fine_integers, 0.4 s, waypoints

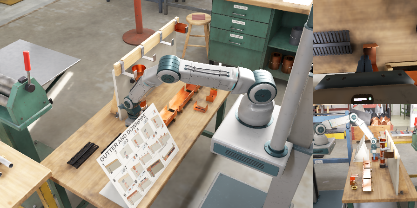R 630 138 30, 0 -1 -100, 1 -100 1, 1. Base. Camera -133 1072 1211, 43 -64 -64, -85 -53 -4
63042,13818,2950,31335,231,55,130,0,0,0

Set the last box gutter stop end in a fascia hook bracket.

63054,13833,4846,31424,232,53,29,-2,0,8
